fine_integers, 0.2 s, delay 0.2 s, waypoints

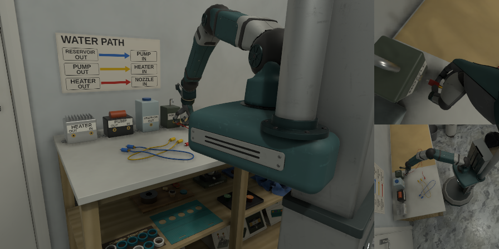R 685 -277 26, 48 43 -76, -19 -80 -57, 2, tips 18 34 106, 18 58 108, 6 45 63. Base. Camera -191 512 338, 69 -68 -25, -70 -72 2
68518,-27706,2640,-24892,4451,-5708,230,1846,3430,10600,1828,5794,10756,614,4528,6251,0,0,0

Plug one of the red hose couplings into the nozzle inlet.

68716,-27698,2527,-24960,4347,-5699,0,1852,4237,10200,2061,4803,10260,614,4527,6167,7,0,5
